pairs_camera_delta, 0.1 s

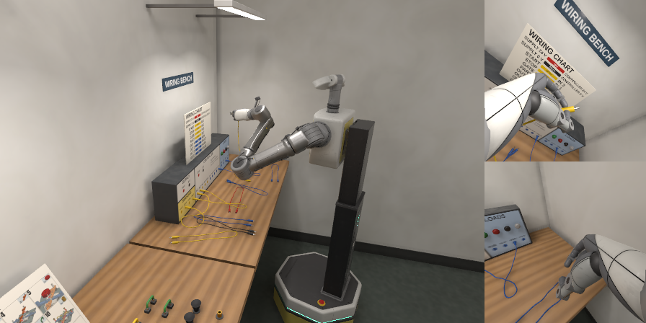R 313 -111 2314, -56 82 6, -42 -35 84, 12, tips 16 31 123, 18 71 124, 7 47 80, -11 43 71. L -29 -299 1878, -15 -14 98, 98 -15 13, 0, tips 18 -40 122, 20 -62 124, 7 -49 68, -11 -47 60. Base. Camera 932, 2 -93 -37

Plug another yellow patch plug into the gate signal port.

R: position x=+0 y=+0 z=+0 rotation rx=+0.1 ry=+0.1 rz=-0.1 grip=+1 thumb thumb_x=+0 thumb_y=+0 thumb_z=+0 index index_x=+0 index_y=+0 index_z=+0 middle middle_x=+0 middle_y=+0 middle_z=+0 ring ring_x=+0 ring_y=+0 ring_z=+0 | L: position x=-19 y=+56 z=-12 rotation rx=-3.4 ry=+0.9 rz=-1.0 thumb thumb_x=+2 thumb_y=-10 thumb_z=-3 index index_x=+1 index_y=+11 index_z=-6 middle middle_x=+0 middle_y=+1 middle_z=+0 ring ring_x=+0 ring_y=+0 ring_z=+0 | base forward=+0 left=+0 turn_left=+0.0
